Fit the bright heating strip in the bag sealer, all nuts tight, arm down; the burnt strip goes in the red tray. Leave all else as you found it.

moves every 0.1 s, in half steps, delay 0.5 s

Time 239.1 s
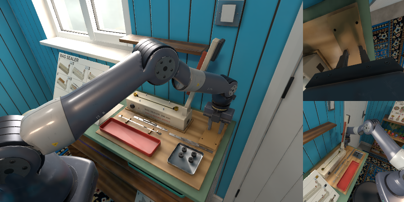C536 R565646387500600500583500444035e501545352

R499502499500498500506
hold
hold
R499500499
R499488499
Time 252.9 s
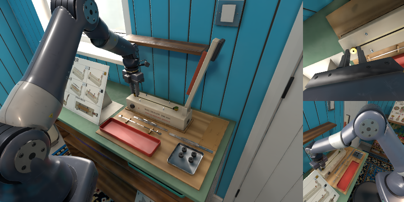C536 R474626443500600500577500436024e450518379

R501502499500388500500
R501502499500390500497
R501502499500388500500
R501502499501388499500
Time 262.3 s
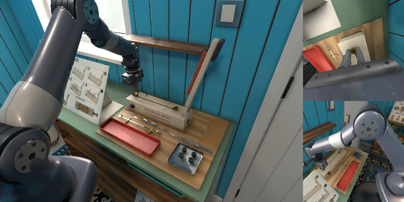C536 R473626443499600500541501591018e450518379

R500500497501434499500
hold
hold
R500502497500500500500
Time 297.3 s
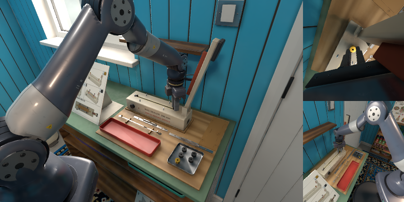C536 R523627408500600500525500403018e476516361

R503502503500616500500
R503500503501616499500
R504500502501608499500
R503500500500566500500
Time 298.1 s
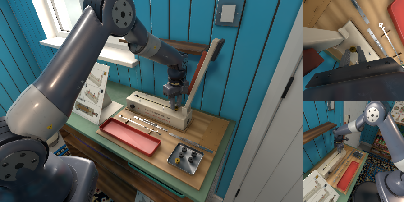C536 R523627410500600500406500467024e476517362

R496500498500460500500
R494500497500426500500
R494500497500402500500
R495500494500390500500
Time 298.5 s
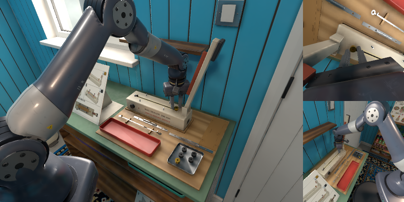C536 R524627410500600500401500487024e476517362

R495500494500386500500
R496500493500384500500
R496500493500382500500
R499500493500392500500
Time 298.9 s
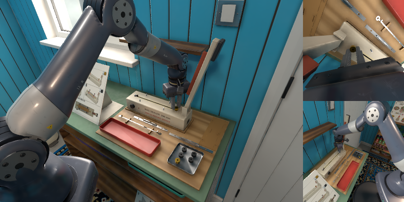C536 R523627410500600500414500450018e476517362

R497500494500434500500
hold
hold
hold
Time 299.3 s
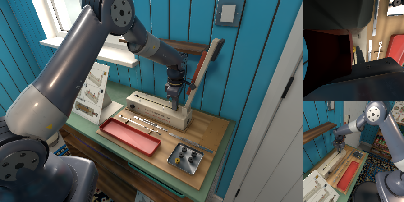C536 R523627409500600500484500401018e476516361

R497500500499538501506
R499500501499578501500
R498500504500602500500
R500500503500612500500
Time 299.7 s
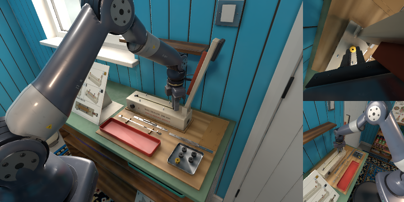C536 R523627408500600500524500403018e476515361

R501500504500616500500
R503500503501616499500
R504502502501616499500
R504502502500608500500
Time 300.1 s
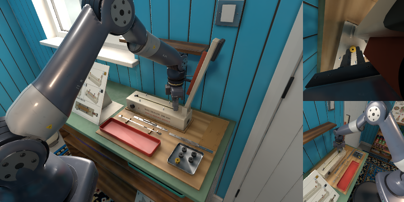C536 R523627409500600500486500401018e476516362

R503500500500566500500
hold
hold
R499502499500500500500
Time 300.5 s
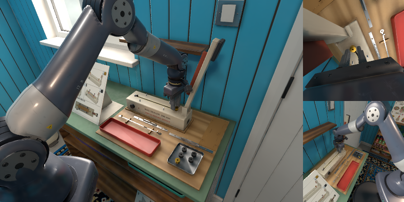C536 R523627409500600500415500448024e476517362

hold
R499502499500494500491
R496500498500462500500
R494500497500426500500
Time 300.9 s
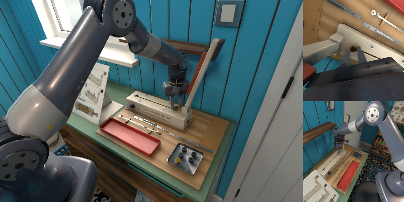C536 R524626410500600500401500486024e476517362

R494500497500402500500
R493500496500390500500
R495500494500384500500
R496500493500384500500
R496500493500384500500
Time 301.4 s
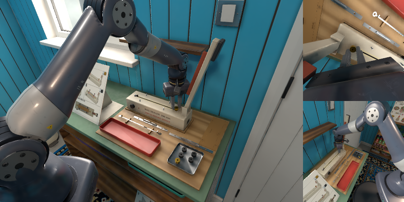C536 R524627410500600500406500466019e476517362

R497500491500392500500
R497500494500432500500
hold
hold
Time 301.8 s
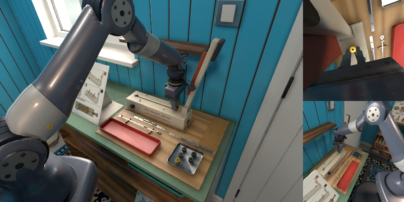C536 R523627409500600500462500407019e476516362

hold
hold
hold
R501500499
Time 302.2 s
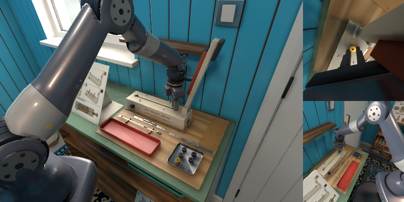C536 R522627408500600500524500403018e475515361

R501498499
hold
R501498499500500500500
hold
R501498499500506500506
R500498500500538500500
R499500501500574500500
R498502504500598500500
R501502504500610500500
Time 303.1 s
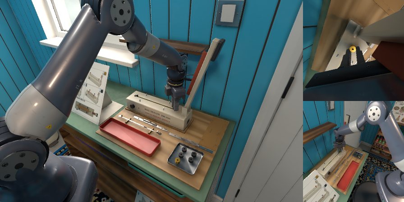C536 R522627408500600500524500403018e476516361

R501502504500616500500
R503502503500616500500
R504500502500616500500
R504500502500608500500
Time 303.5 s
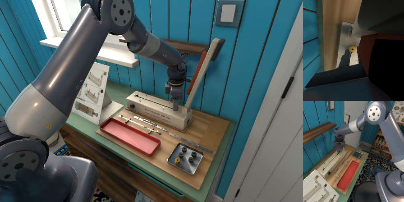C536 R523626409500600500475500403024e476516361

R503502500500568500500
hold
R499500499
hold
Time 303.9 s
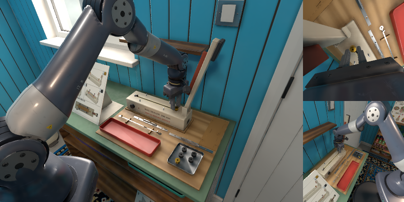C536 R523626410500600500410500457024e476517362

hold
hold
R497502497500462500492
R494502497500422500500
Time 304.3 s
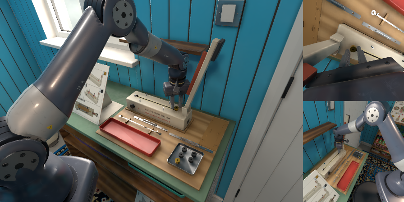C536 R524626410500600500401500486024e476517362

R494500497500400500500
R494500497501390499500
R495500494501384499500
R496500493500384500500
R496500493500384500500
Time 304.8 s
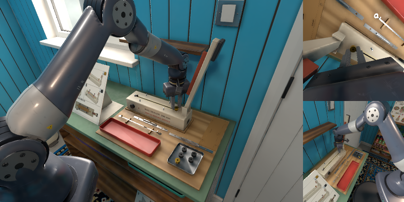C536 R523626410500600500409500458018e476517362

R499500493500392500500
R497500494500432500500
hold
hold
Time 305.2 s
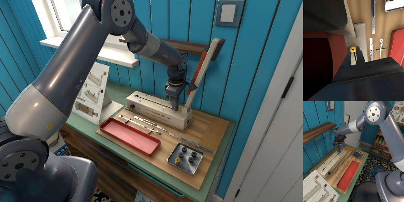C536 R523626409500600500472500404018e476516361

hold
R497500500499538501506
R499500501499580501500
R498500504500602500500
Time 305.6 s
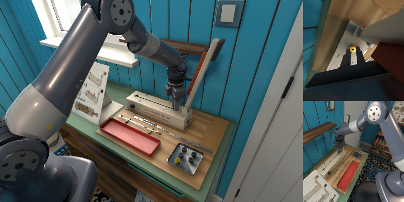C536 R523626408500600501524501403018e476515361

R500502503500610500500
R501502504500616500500
R503502503500616500500
R504500502500616500500
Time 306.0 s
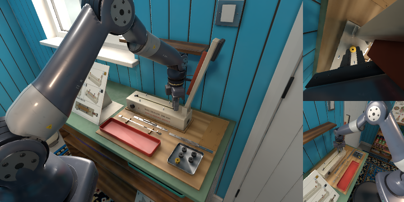C536 R523626408500600500495500400024e476516361

R504500502500606500500
R503500500500566500500
R500502500500522500500
hold
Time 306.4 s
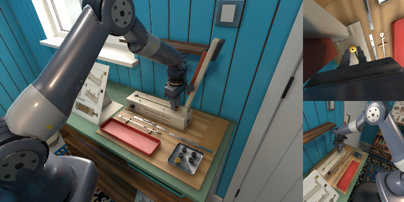C536 R523626409500600500421500439024e476516362

hold
R497500497501460499491
R494500497501422499500
R493500496499400499500
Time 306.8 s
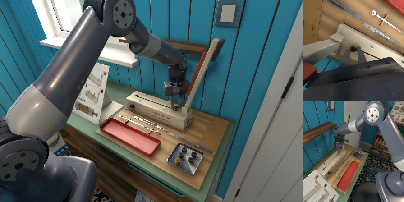C536 R524626410499600500401499486024e476517362

R495500494499388499500
R495500494500386500500
R496500493500384500500
R497500491500386500500
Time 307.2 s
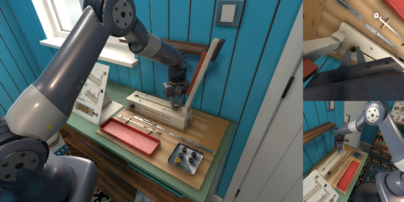C536 R523626410500600500409500459019e476517362

R499500493500392500500
R499500496499432501500
R499500496
R499500499500496500500
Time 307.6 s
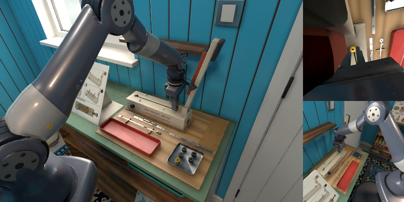C536 R523626409501600500472500404018e475516361

hold
hold
R500500500500540500506
R499500501500580500500
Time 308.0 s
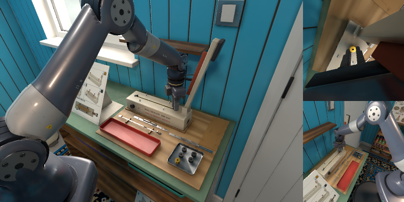C536 R523626408500600500524500403018e476516361

R500502503500600500500
R500502506500610500500
R501502504500614500500
R503500503501614499500
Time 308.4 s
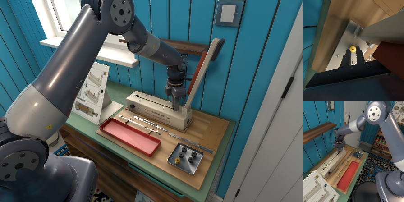C536 R523626408500600500512500401022e476516361

R504500502501616499500
R504500502500608500500
R503500500500568500500
R500500500500524500500
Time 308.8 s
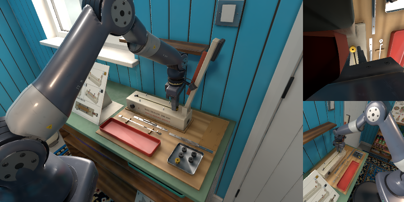C536 R523626409500600500437500423024e476516362

R499502499
hold
hold
hold
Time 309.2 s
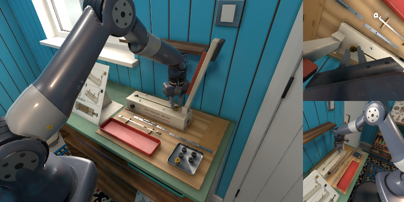C536 R524626410500600500401500485024e476517362

R497500497500462500492
R494500497500422500500
R494500497500400500500
R495500494500390500500
R495500494500384500500
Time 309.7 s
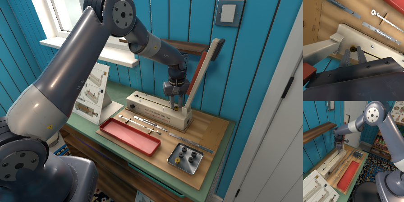C536 R524626410500600500401500486024e476517362

R496500493500384500500
R496500493500386500500
R499500493500392500500
R499500496500432500500
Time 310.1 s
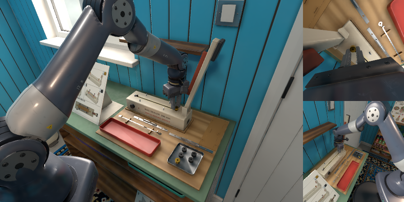C536 R523626409500600500426500433018e476516362

hold
hold
hold
R497500500500538500506
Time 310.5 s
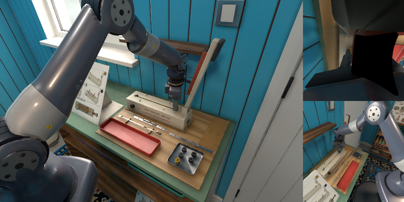C536 R523626408500600500505500400018e476515361

R499500501500578500500
R500500503500600500500
R501502504500610500500
R501502504500616500500
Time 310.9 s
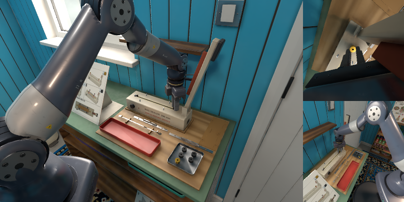C536 R523626408500600500524500403018e476515361

R503502503500616500500
R503500503501616499500
R504500502501610499500
R501500499500566500500
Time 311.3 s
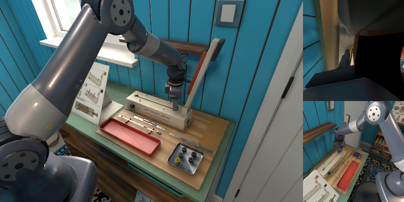C536 R523626409500600500465500406024e476516362

R500502497500522500500
hold
R499500499
R499500499500492500491
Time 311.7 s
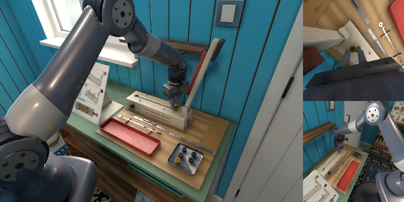C536 R523626410500600500405500468024e476517362

R496500498500460500500
R496502498500426500500
R494500497500402500500
R493500496500390500500
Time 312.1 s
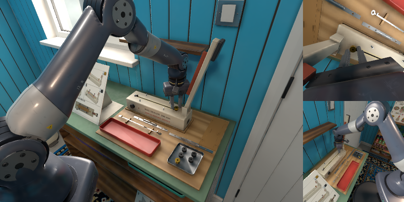C536 R524626410500600500401500487024e476517362

R495500494500384500500
R496500493500384500500
R497500491500382500500
R499500493499390501500
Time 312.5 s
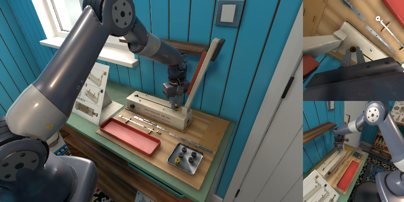C536 R523626410500600500413500450018e476516362

R499500496499434501500
R499502496500478500500
hold
R499502499
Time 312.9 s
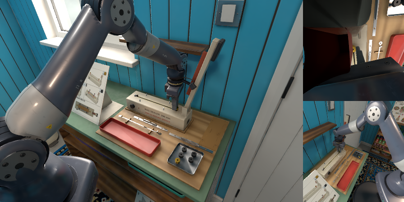C536 R523626409500600500483500401018e475515361

R499502499500506500506
R497502500500538500500
R499500501500576500500
R501500504500600500500
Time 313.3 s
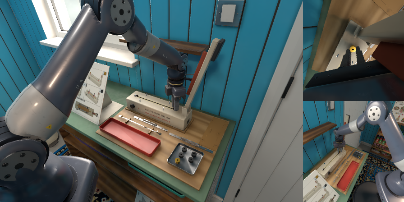C536 R523626408500600500525500403018e476515361

R501502504500610500500
R501502504500616500500
R501500504500616500500
R503500503500614500500
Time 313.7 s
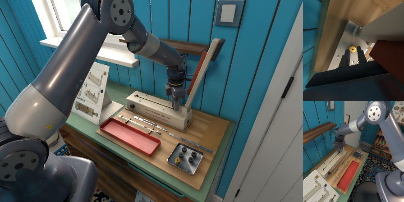C536 R522626408500600500504500400024e475515361

R504500502501608499500
R503502500501566499500
R500502497500524500500
hold
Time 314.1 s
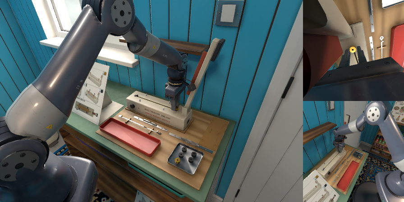C536 R523626409500600500428500430024e476516362

R499500499
R499500499500492500492
R497500500500460500500
R496500498500426500500
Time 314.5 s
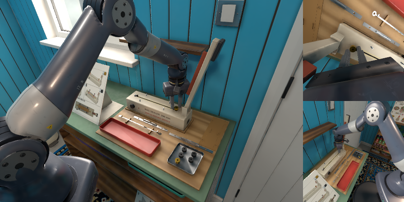C536 R524626410500600500401500486024e476517362

R494500497500402500500
R495500494500390500500
R495500494500384500500
R496500493500382500500
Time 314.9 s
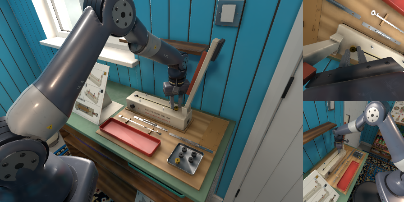C536 R524626410500600500402500480018e476517362

R496500493500384500500
R499500493500394500500
R497500494500432500500
hold
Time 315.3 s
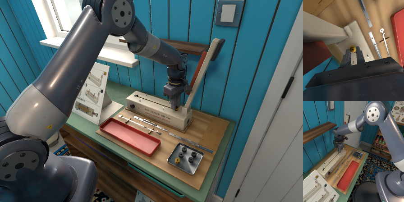C536 R523626409500600500442500418018e476516362

hold
hold
R497500500500538500506
R499500501501578501500
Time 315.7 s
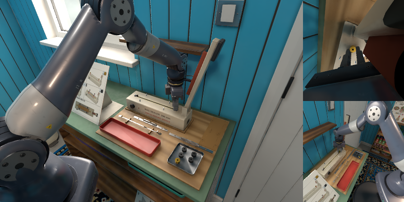C536 R523626408500600500520500402018e475515361

R500500503501602501500
R501502504499612501500
R501502504500614500500
R503502503500616500500
